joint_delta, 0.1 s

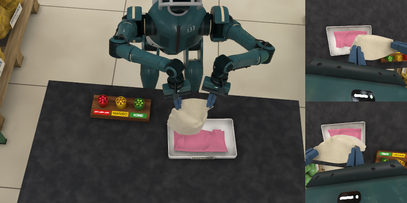R joints 121 12 -94 66 -73 90 46, 545 -22 268, 28 11 -95, 17 -98 -6, 2. L joints 110 31 -75 83 -87 94 38, 544 115 273, 39 -19 -90, -30 -95 8, 2. Torso joints 267. Base. Camera 1416 -161 1812, -50 2 -87, 2 100 1

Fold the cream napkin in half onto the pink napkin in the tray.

R502473520508538525527498 L507555513561544550537498
